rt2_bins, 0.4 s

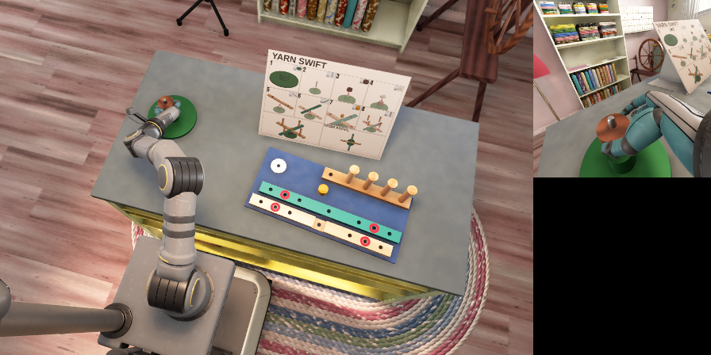R 597 262 96, 67 48 -56, 59 -81 0, 33, tips 12 6 105, 13 65 105, 6 38 53. Base. Camera 44 -230 1184, 34 10 -94, 27 -96 0

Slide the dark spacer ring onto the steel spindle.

0 128 128 113 128 128 128 195 128 120 128 127 136 129 128 128 128 128 128 128
